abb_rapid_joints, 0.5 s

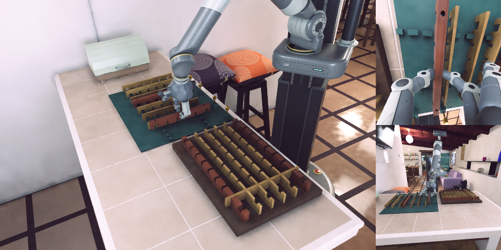R joints 30 43 -12 103 -16 39 79, 457 -393 70, -10 -17 -98, -53 -82 20, 12, tips 0 -19 175, 30 110 169, 0 16 177, -30 110 169. Torso joints 862. Base. Camera 1379 244 794, -68 -45 -58, -51 86 -6
MoveAbsJ [29.9,43.3,-11.8,102.5,-15.7,38.9,79.1], vmax, fine, tool0;
g_MoveTo 12.0;
Set_thumb [0.0,-19.0,175.5];
Set_index [30.3,109.6,169.2];
Set_middle [0.0,16.2,177.3];
Set_ring [-30.3,109.9,168.6];
Set_torso [862.0];
Set_base [0.0,0.0,0.0];

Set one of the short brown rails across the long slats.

MoveAbsJ [23.9,36.5,-11.2,104.7,-18.4,45.7,83.1], vmax, fine, tool0;
g_MoveTo 0.4;
Set_thumb [0.0,-0.5,167.1];
Set_index [30.3,101.9,173.0];
Set_middle [0.0,-10.2,164.8];
Set_ring [-30.3,97.3,175.4];
